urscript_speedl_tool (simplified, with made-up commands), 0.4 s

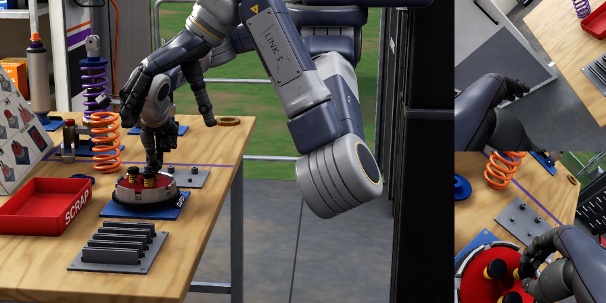R -169 516 1610, 0 100 1, 5 -1 100, 13, tips 9 33 123, 26 61 125, 5 62 125, -10 41 56, -22 41 51. L -86 275 1087, 0 100 0, 99 0 -15, 96, tips 15 12 123, 21 -106 124, 4 -106 125, -13 -107 122, -28 -104 102. Base. Camera 603, 0 29 96, 100 1 0

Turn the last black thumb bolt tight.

right: speedl(in_tool([0.000, 0.000, 0.000, 0.00, 0.00, 0.00]), a=5)
right: rq_move(225)
right: set_thumb([-0.042, -0.076, 0.031])
right: set_index([0.011, 0.037, 0.015])
right: set_middle([0.000, 0.041, 0.019])
right: set_ring([0.000, -0.001, 0.000])
right: set_little([-0.002, 0.000, -0.001])
left: speedl(in_tool([0.000, 0.000, 0.000, 0.00, 0.00, 0.00]), a=5)
left: rq_move(0)
left: set_thumb([0.000, 0.000, 0.000])
left: set_index([0.000, 0.000, 0.000])
left: set_middle([0.000, 0.000, 0.000])
left: set_ring([0.000, 0.000, 0.000])
left: set_little([0.000, 0.000, 0.000])
set_base([0.000, 0.000, 0.000])
